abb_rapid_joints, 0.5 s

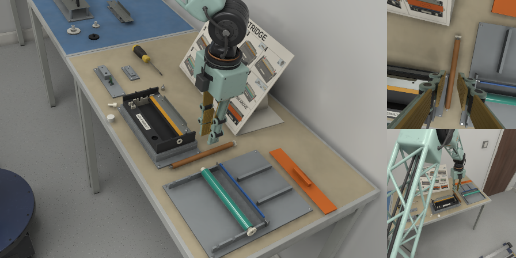R joints 40 44 83 1 54 -42, 704 -567 85, 0 3 -100, 2 -100 -3, 28. Torso joints 14. Base. Camera 197 -1220 818, 43 62 -66, 86 -50 8
MoveAbsJ [40.5,44.1,83.0,1.3,54.0,-42.4], vmax, fine, tool0;
g_MoveTo 28.1;
Set_torso [14.5];
Set_base [0.0,0.0,0.0];

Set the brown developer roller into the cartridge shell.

MoveAbsJ [40.3,44.3,84.2,0.1,51.6,-41.7], vmax, fine, tool0;
Set_base [0.0,0.1,0.0];
